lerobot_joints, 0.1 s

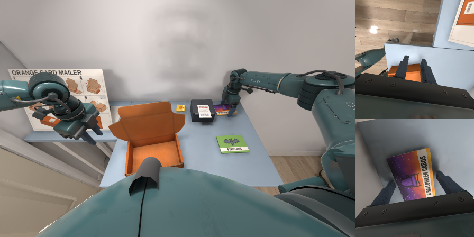R joints 82 45 -105 57 -84 70 -73, 559 -406 18, 0 -2 -100, -100 9 0, 102. L joints 107 56 -114 117 -85 78 -51, 398 235 142, -1 0 -100, 94 -34 -1, 30. Torso joints 440. Base. Head -11 49. Camera 106 -16 516, 65 -13 -75, -20 -98 0
{"right_j1.pos": 82.3, "right_j2.pos": 45.2, "right_j3.pos": -105.5, "right_j4.pos": 56.7, "right_j5.pos": -84.1, "right_j6.pos": 69.9, "right_j7.pos": -73.5, "right_grip.pos": 92, "left_j1.pos": 107.4, "left_j2.pos": 55.9, "left_j3.pos": -113.8, "left_j4.pos": 117.5, "left_j5.pos": -85.1, "left_j6.pos": 77.9, "left_j7.pos": -50.7, "left_grip.pos": 27, "t1.pos": 440.3, "forward.pos": 0.0, "left.pos": 0.0, "turn_left.pos": 0.0, "pan.pos": -11.4, "tilt.pos": 48.6}

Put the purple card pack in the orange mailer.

{"right_j1.pos": 81.7, "right_j2.pos": 44.9, "right_j3.pos": -105.5, "right_j4.pos": 56.3, "right_j5.pos": -84.2, "right_j6.pos": 69.4, "right_j7.pos": -73.7, "right_grip.pos": 86, "left_j1.pos": 107.4, "left_j2.pos": 55.9, "left_j3.pos": -113.8, "left_j4.pos": 117.5, "left_j5.pos": -85.1, "left_j6.pos": 77.9, "left_j7.pos": -50.7, "left_grip.pos": 27, "t1.pos": 440.3, "forward.pos": -0.1, "left.pos": 0.0, "turn_left.pos": 0.0, "pan.pos": -11.6, "tilt.pos": 48.5}
